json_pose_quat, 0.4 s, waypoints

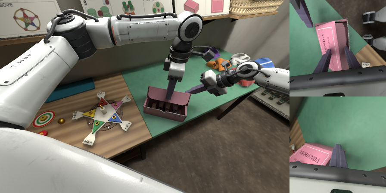R 589 -90 873, 18 57 -80, 3 -82 -57, 0. L 483 14 949, 0 0 -100, -100 -5 0, 47. Base. Head 18 49. Camera 144 24 1280, 63 21 -75, 32 -95 0
{"right": {"position": [0.589, -0.090, 0.873], "rotation": [0.300, -0.950, 0.014, -0.089], "gripper": 0.000}, "left": {"position": [0.483, 0.014, 0.949], "rotation": [0.000, -0.724, 0.690, 0.001], "gripper": 0.047}, "base": [0.000, 0.000, 0.000], "head": [0.321, 0.848]}

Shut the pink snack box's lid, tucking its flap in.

{"right": {"position": [0.591, 0.000, 0.858], "rotation": [0.379, -0.925, -0.007, -0.023]}, "left": {"position": [0.484, 0.015, 0.947], "rotation": [0.001, -0.725, 0.689, -0.001]}}
